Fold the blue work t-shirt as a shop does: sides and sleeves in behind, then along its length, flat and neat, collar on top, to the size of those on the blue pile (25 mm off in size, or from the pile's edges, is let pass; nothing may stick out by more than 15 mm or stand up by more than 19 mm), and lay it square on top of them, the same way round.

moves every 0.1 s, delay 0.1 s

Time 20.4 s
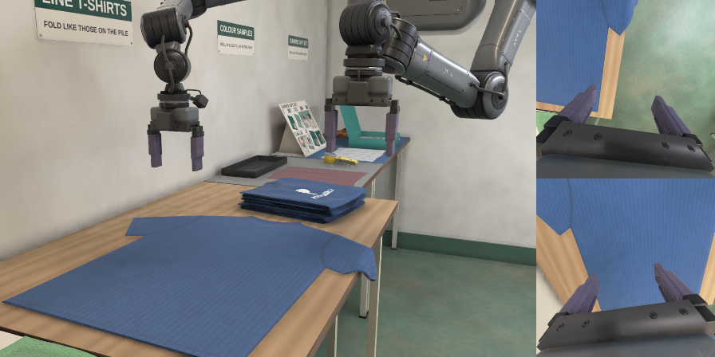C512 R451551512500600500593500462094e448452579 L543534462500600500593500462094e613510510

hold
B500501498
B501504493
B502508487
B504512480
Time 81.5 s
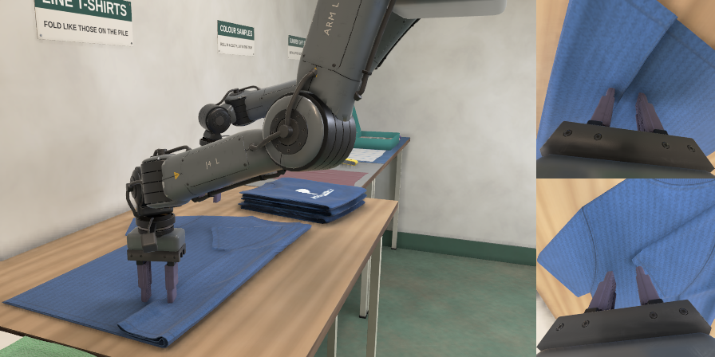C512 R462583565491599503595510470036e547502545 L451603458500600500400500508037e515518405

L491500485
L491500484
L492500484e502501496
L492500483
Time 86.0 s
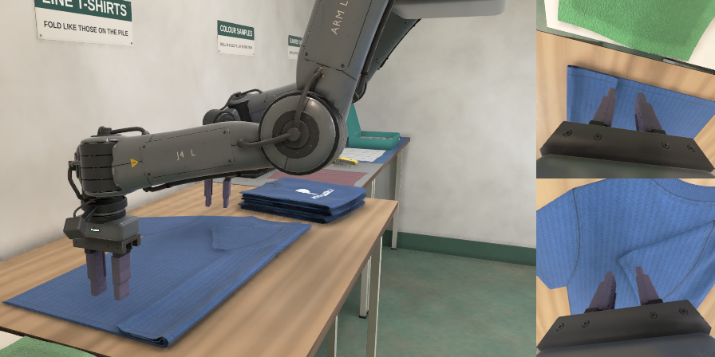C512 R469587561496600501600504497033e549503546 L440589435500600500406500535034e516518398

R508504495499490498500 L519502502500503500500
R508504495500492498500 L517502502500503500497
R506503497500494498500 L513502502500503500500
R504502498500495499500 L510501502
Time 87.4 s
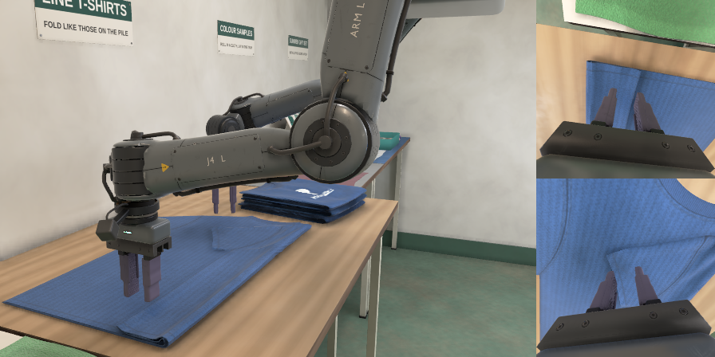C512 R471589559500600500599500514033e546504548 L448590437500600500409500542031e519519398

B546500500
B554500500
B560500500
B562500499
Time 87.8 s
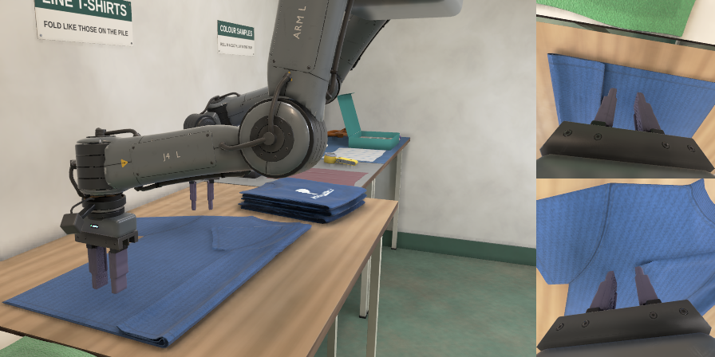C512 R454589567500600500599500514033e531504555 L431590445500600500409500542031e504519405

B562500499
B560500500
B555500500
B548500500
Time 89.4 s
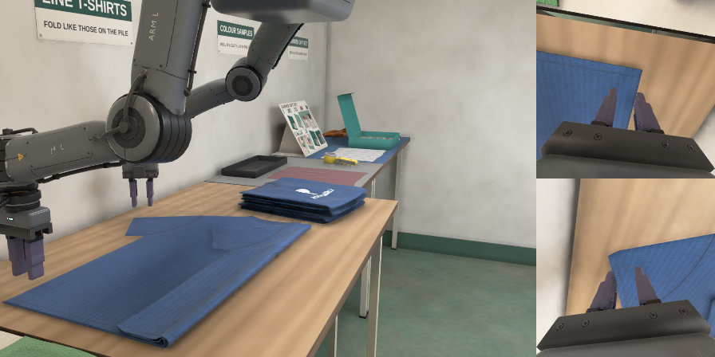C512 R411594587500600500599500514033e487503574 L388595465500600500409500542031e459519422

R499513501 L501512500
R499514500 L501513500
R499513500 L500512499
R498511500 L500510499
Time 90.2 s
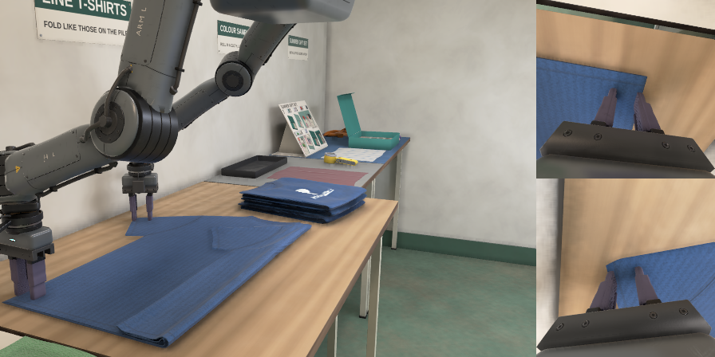C512 R410604588500600500599500513033e480499572 L388604465500600500409500542031e455518419

R501503500500501500496
R501503500500500500509
R501503500500500500505 L501503500500500500496
hold
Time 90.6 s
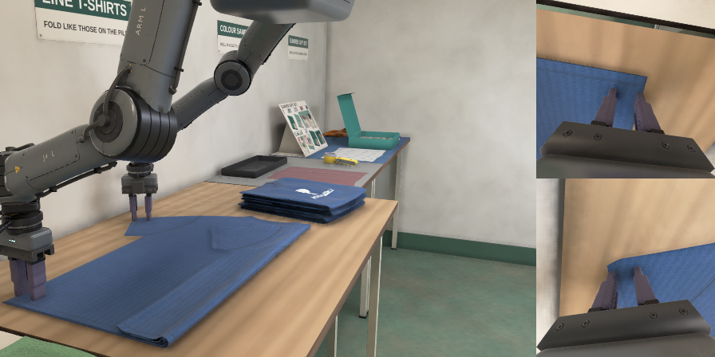C512 R410604588500600500599500513030e480499572 L388604465500600500409500542032e455518419

hold
hold
hold
hold
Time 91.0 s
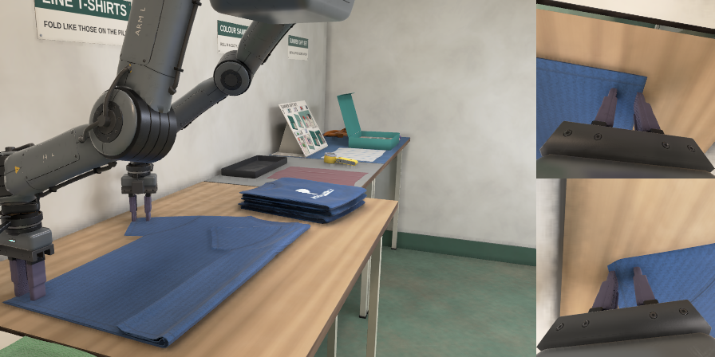C512 R410604588500600500599500513029e480499572 L388604465500600499409500542028e455518419

R503503499500500499505 L501503500500500500496
L502502499
R504503500500500500506 L503502499501500500495
R506503500 L504503499
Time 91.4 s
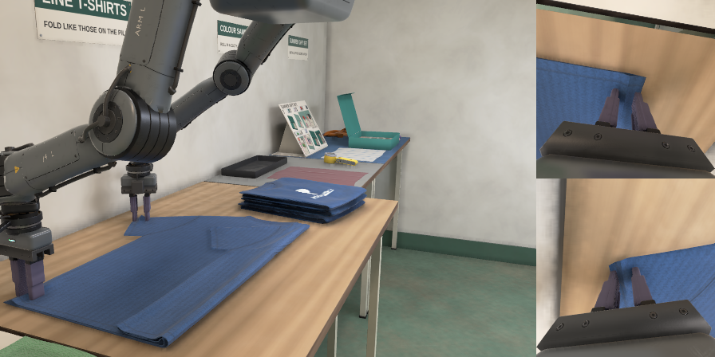C512 R410604588500600500599500513020e480499572 L388604465500600500409500542020e455518419

R506503500500500499496 L504503499500500500496
R506503500 L505503498
R506503499500500499496 L504503498500500500496
R507503500 L505503498
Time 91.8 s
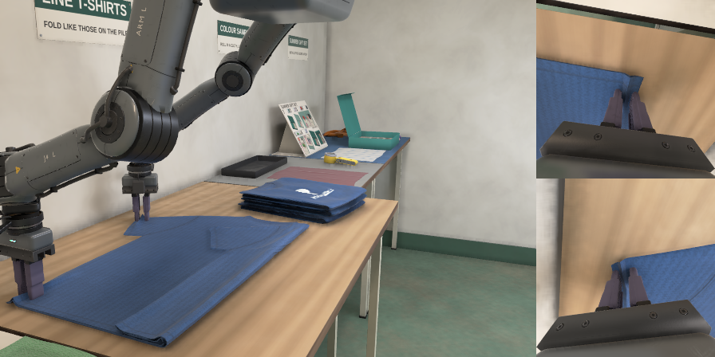C512 R410604588500600500599500513013e481500573 L389604464500600500409500542012e456518419

R506503500500500500496 L505503498500500500496
R506503500
R507503500500500499495 L505503498500500500495
R507503500 L506503498
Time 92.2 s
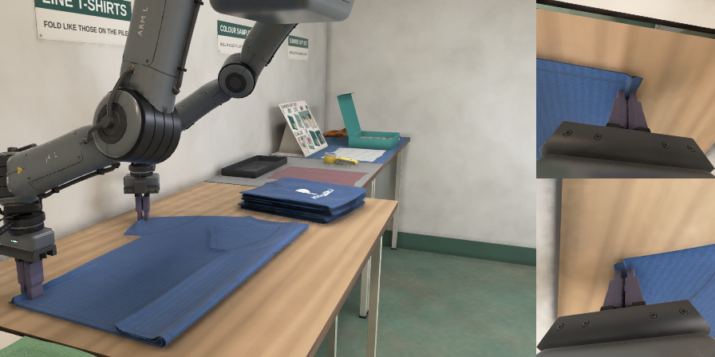C512 R411604588499600500599501513008e483501573 L390604464500600500409500542006e457518418

R508503500 L506503498
hold
L505503498
hold
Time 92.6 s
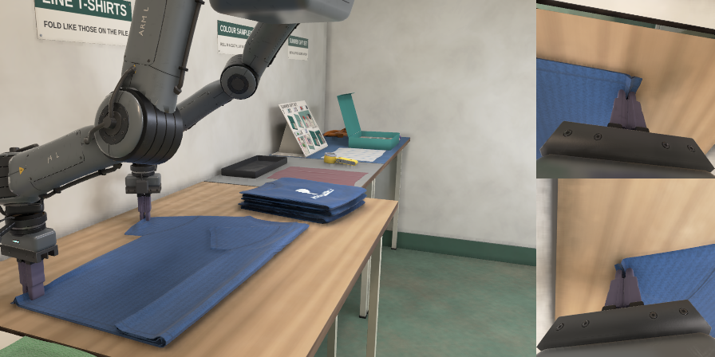C512 R413604588499600500599501513005e484502573 L390604464499600500409499542004e458518417

hold
hold
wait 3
R506500498500501499500 L504501499
R508497498500502500500 L504499498
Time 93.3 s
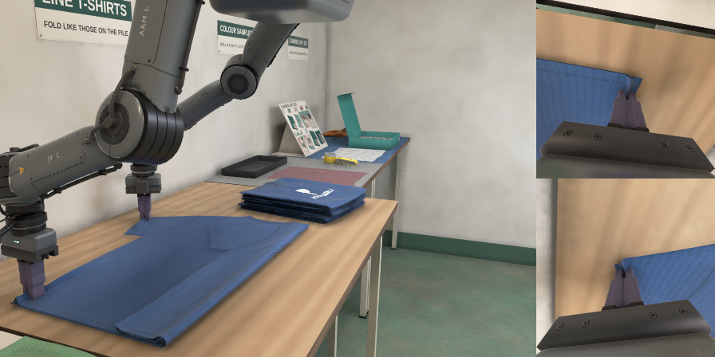C512 R413604588500600500599500512005e485502574 L391604464499600500409499542004e458518417

R508495497 L504497499
R506492498500502501500 L502496500500500501500
R506491498500503501500 L500495500
R507491497 L501494499
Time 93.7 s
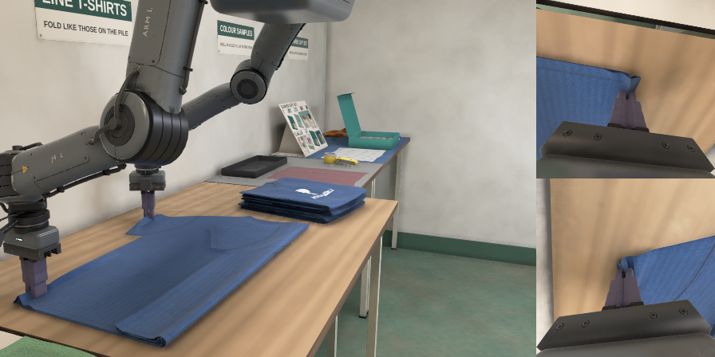C512 R416601587499600500600501509004e492505574 L392602463499600500409499542004e460518417

R509490496500502501500 L502494499501500501500
R509488497500503501500 L501494499
R510488496499504501500 L502493498500500501500
R509488495499504501500 L502493499500500501500
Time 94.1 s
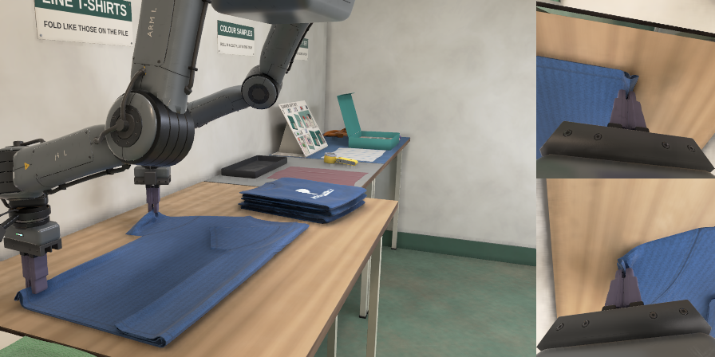C512 R420595585497600500600503504004e499509574 L393599463498600501409497542004e462519416

R510488495500503501500 L503494499500500501500
R511487494500503501500 L503493499501500501500
R512486495500504502500 L503493499501500502500
R513486495500504502500 L503494498501500502500
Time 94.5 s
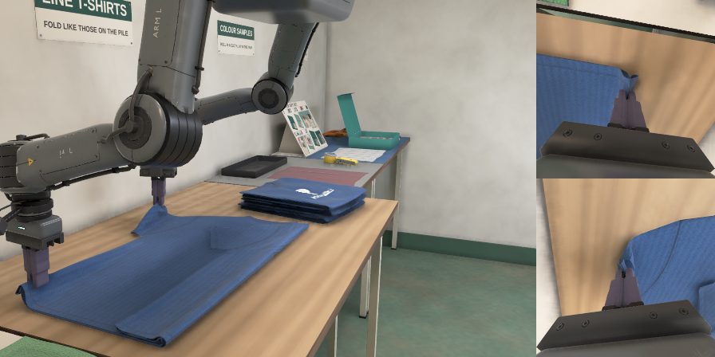C512 R425589583494600500600506499004e507512572 L394596462496600502409495542004e465519415

R514485494500505502500e517509485 L504494498501500502500
R513484493500505502500 L504493498501500502500
R514484493500505503500 L504493497501500503500
R515484494500505503500e515510475 L504494498501500503500
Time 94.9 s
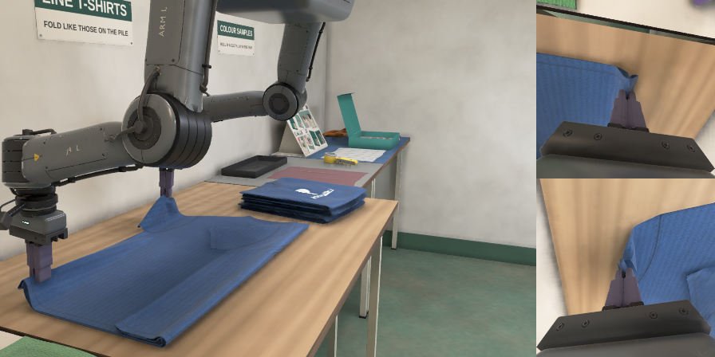C512 R431582580491600501599510492004e514516565 L396593461492600503410491542004e469518412

R516484494500505503500e513510466 L505494498501500503500
R516485492500506503500e512508462 L506494497502500503500
R517486492500506503500e513506463 L506495497502500503500
R519487493501506503500e516504465 L507495497501500503500
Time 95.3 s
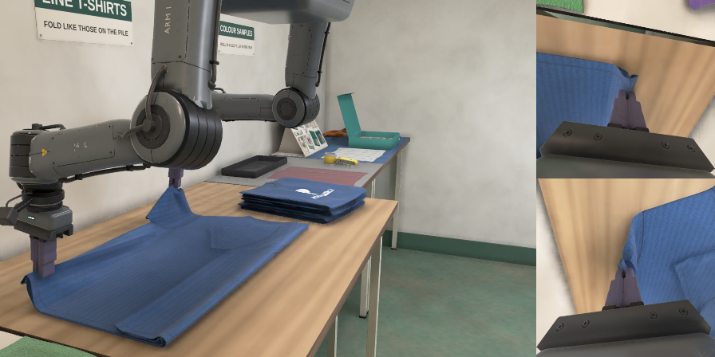C512 R439575577486599502598514484004e520520549 L398591460488599506410487541004e473518408

R520487493501506503500e521502469 L508495496501500503500
R520487491501507504500e527500474 L509495495502500504500
R521488490502507504500e533499482 L510495495502500504500
R522489490502507505500 L511495495502500504500
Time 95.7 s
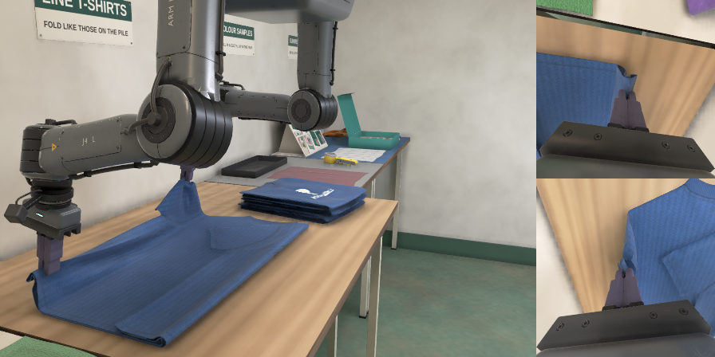C512 R448570573481598506594520474004e532520537 L402588458483598508411481541004e477515400

R521491491501507505500 L511496495502500505500
R521494491501507505500 L511498495502500505500
R520497491502507505500 L509499495503500504500
R520500491502507505500 L509500497503500504500
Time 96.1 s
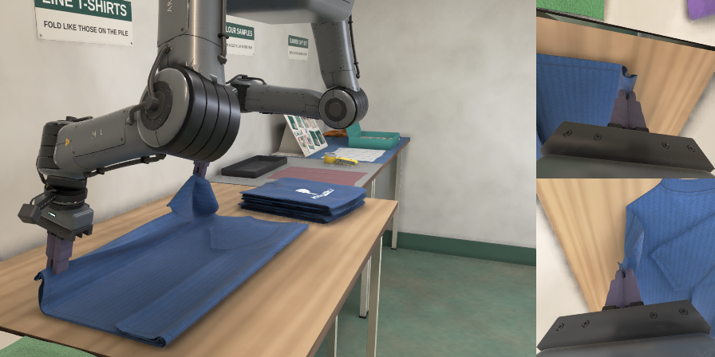C512 R457567569474596511589528465004e553516545 L407587456476596511412474540004e480510389

R519504491501506505500 L509501497502500505500
R518506489501506505500 L508501496502500505500
R518507489502506505500 L508502496502500504500
R518508491502506505500 L508502497502500504500
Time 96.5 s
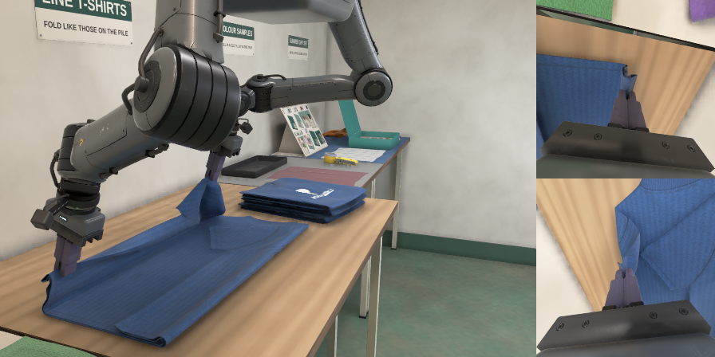C512 R466569564469594516584535457004e569501575 L411588454470594514414467539004e480505381

R518508493502506504500 L506502497502500504500
R517508493502506504500 L505503496502500504500
R516509493502506504500 L505503496502500504500
R515510494502506504500 L506503497501500504500
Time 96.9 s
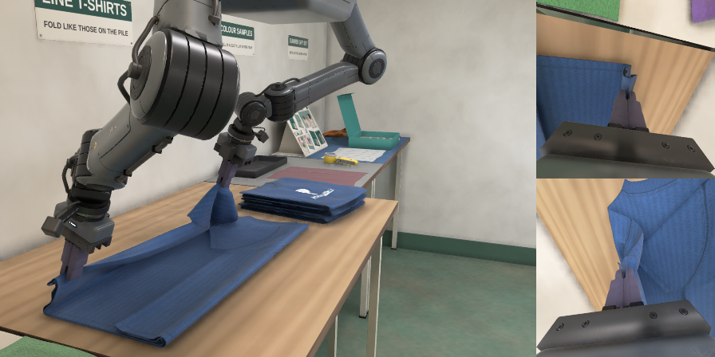C512 R473572561465592521578540452004e567493589 L413589453465592516416461538004e481503377

R514511494503506503500 L506503497501500504500
R513512495503505503500 L505503497501500503500
R512511494502505503500 L504503497501500503500
R512511495502505503500 L503503498502500503500
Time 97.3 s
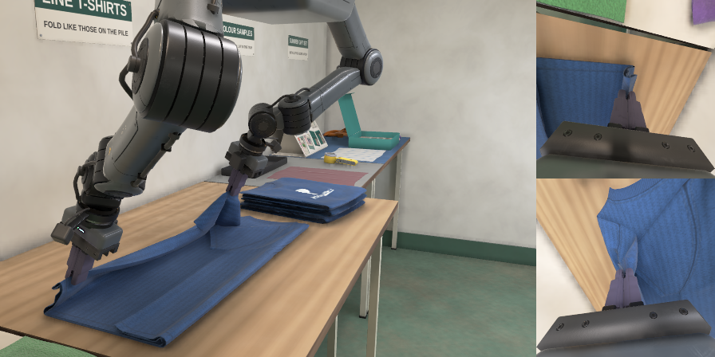C512 R479577558463589527572546448004e565495587 L416590452460590518418456538004e482500374

R511511495502504503500 L504503498502500503500
R509511495502503502500 L504503499501500503500
R509511495502503502500 L503503499501500503500
R509510495502504502500 L502502499501500502500
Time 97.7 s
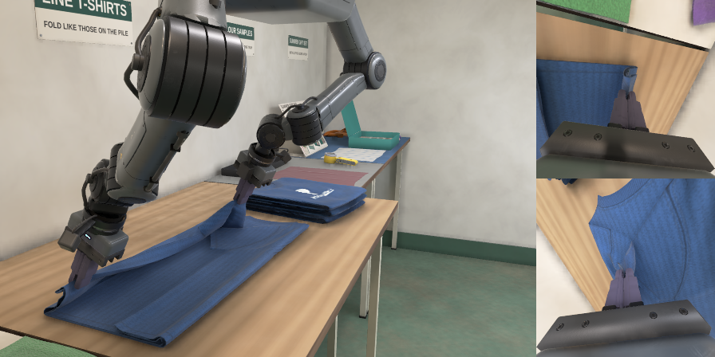C512 R484582556461586532567550446004e567498582 L417592452456588520420452537004e483499374

R508510495501503502500 L502502499501500502500
R507510496501503502500 L502503499501500502500
R506509497 L502503499501500502500
R506508497501502501500 L502502499
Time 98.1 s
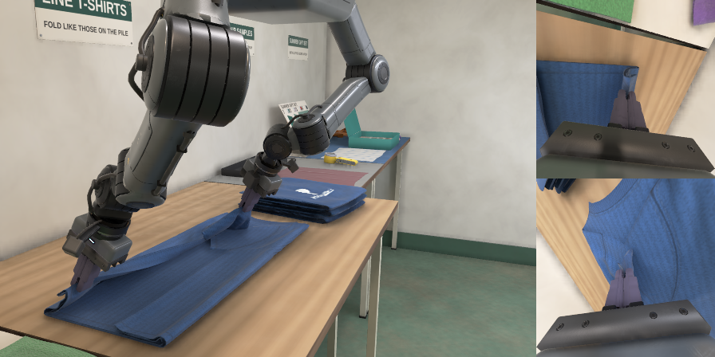C512 R487587554460585535564553444004e567500578 L418593451454586521422449536004e484499373

R505508498502502501500 L501501500501500501500
R504506497501502501500 L501501500501500502500
R502504498
R501501500
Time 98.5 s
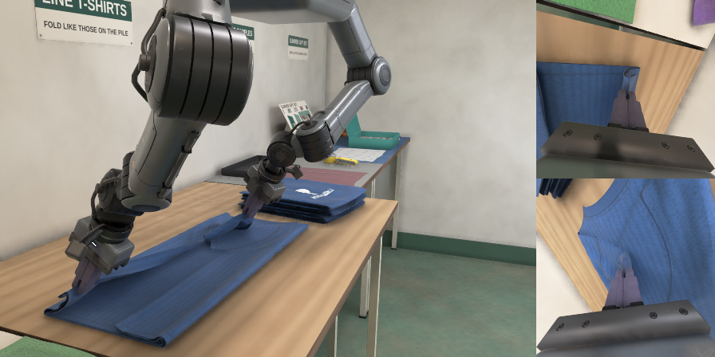C512 R489589553460584537561554443004e568501575 L419593451452585522423448536004e485499373

hold
hold
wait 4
R501501499501501501500 L500501499
R503502498 L500502499500500501500
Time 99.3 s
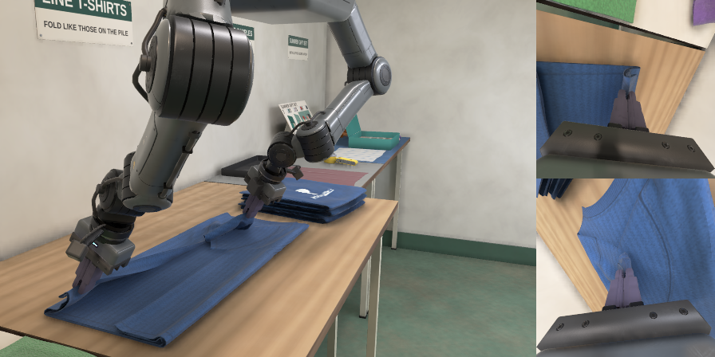C512 R489589554460584537561555443004e568502574 L419593451452585522423448536004e485499374

R505504497501502501500 L501502499501500502500
R505505497502503502500 L501503500501500502500
R506505496502503502500 L501504499501500502500
R507506495502503502500 L500503499501500503500
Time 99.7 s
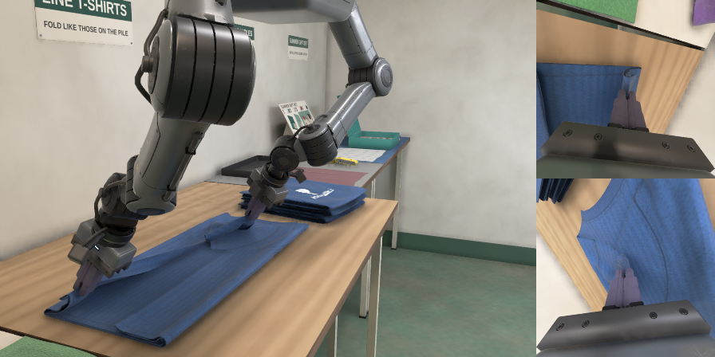C512 R491591552459582540558557442004e568503571 L419595451451584523424446535004e486499374

R508507496502504502500 L502504500501500503500
R508507496502504502500 L502506500501500503500
R507508497502504502500 L501506499502500503500
R506508496503504502500 L501505500502500503500
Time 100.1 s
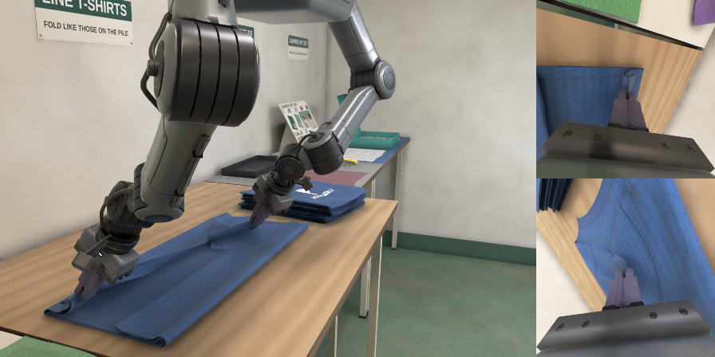C512 R495594550459579545553561441004e569505565 L420597450447581524426442534004e487500375

R506507496503504502500 L502505499501500503500
R507507496502503502500e503502485 L502506499501500503500
R507506498502503502500e505501485 L501506499501500503500
R506506498502502502500e504501485 L501505500501500502500
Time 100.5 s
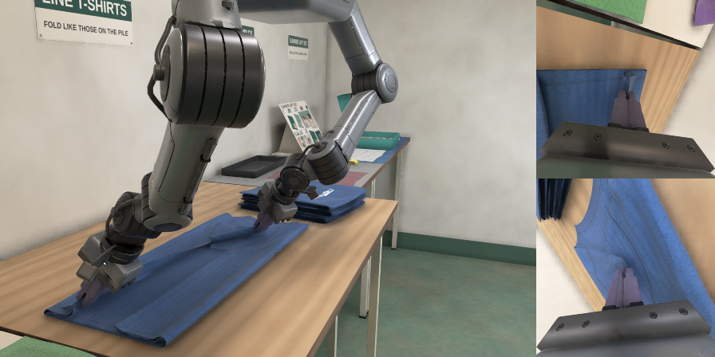C512 R497598549459576550548565441004e570507558 L420599450444578526429438533004e488501376

R503505498502502501500e504501487 L501504500501500502500
R503503499501502501500e503500489 L500503500
R502502500e502500494
hold
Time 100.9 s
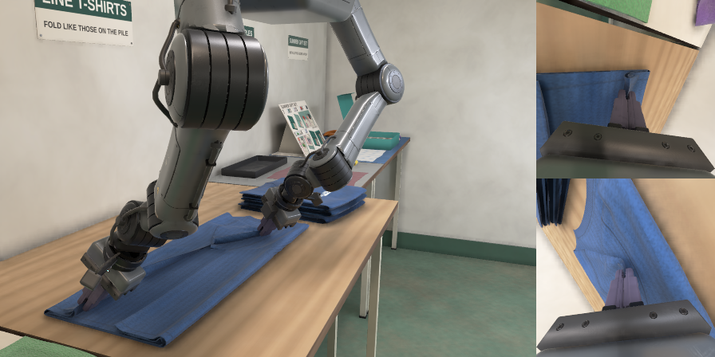C512 R499599548459574553545567441004e571507554 L421601450442577527430436532004e489501377

hold
hold
hold
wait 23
R500499500497500498510 L500499500499500497510
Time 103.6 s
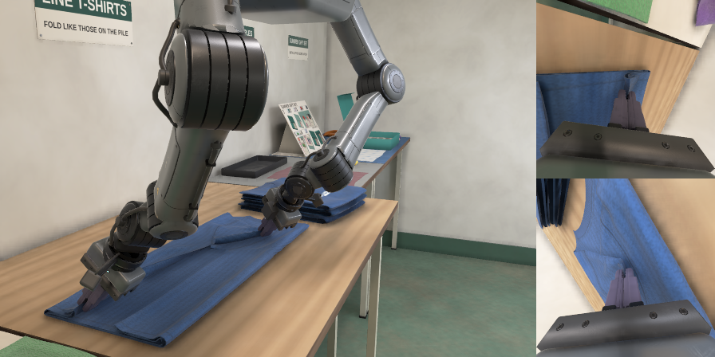C512 R499600548459574553545567441004e571507554 L421601450442577527430436532004e489501377

R499498501494500495522 L499498500497500493522
R499497502491500493500 L498497501495500489500
R498498501488500491532 L498498502494500487532
R499499501486500490500 L498498501494500486500
